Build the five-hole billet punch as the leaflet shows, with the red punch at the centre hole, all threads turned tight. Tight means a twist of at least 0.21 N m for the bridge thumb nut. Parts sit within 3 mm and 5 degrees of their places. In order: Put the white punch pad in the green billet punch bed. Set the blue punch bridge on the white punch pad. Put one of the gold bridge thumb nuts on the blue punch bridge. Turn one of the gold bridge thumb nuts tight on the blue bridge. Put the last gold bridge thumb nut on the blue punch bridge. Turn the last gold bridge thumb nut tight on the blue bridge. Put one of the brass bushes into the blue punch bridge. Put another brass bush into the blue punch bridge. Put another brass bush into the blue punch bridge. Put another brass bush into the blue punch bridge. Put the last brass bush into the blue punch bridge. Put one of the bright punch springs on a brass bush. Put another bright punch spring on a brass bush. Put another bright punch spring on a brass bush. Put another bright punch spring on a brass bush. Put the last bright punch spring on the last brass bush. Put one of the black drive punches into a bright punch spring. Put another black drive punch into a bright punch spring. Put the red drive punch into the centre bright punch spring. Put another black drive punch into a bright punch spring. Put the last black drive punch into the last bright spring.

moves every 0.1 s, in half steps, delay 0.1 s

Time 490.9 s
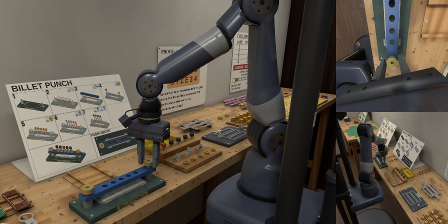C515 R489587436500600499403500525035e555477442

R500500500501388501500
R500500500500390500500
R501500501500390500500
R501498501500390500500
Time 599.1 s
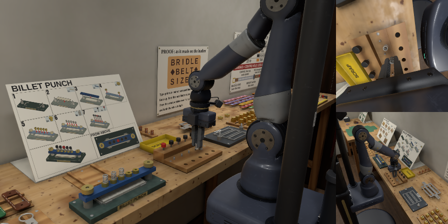C515 R528589483500600500573500432012e577474444

R446464434
R434478421
R428486415
R430486417
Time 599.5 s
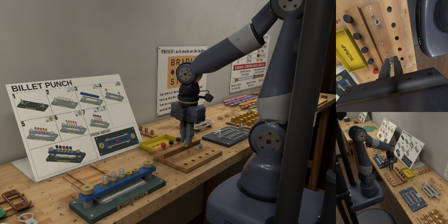C515 R515583468500600501574500432012e578474443

R430486417
R431488415
R430488414
R428486415
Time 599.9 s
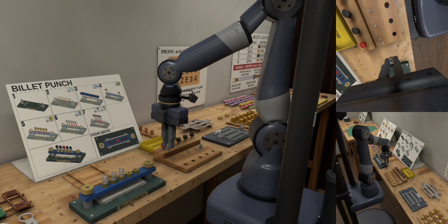C515 R499580450500600501574500432012e569475444

R430486417
R431488418
R431490418
R439494425
